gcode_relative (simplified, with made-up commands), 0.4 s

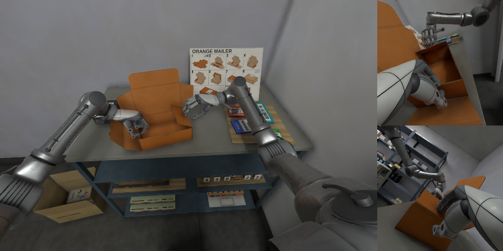R 673 -222 925, 6 69 -72, 6 72 69, 38, tips 14 23 134, 25 77 135, 7 78 135, -11 79 131. L 669 16 881, -22 -18 -96, -19 97 -13, 0, tips 18 -42 122, 20 -57 124, 7 -48 68, -11 -47 59. Base. Head -19 44. Camera 133 -28 1408, 68 -23 -69, -32 -95 0

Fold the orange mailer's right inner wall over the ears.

T1 G91 G1 X0.9 Y18.6 Z-8.5 A-12.8 B0.8 C1.1 S39.5
T1 M100 (index) -0.5 0.2 0.5
